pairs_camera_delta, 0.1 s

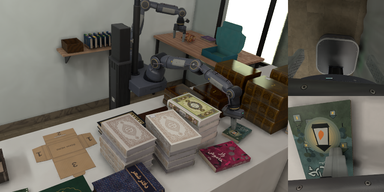R 544 189 1604, 10 93 34, -67 -18 72, 0. L 302 -500 2305, -6 87 49, 55 44 -71, 110. Base. Camera 1717, 5 -87 -49

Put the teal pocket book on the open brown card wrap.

R: position x=-26 y=-1 z=+11 rotation rx=+4.8 ry=-1.8 rz=+3.7 grip=+1 | L: position x=+0 y=+0 z=+0 rotation rx=+0.0 ry=+0.0 rz=-0.1 | base forward=+0 left=+0 turn_left=+0.0
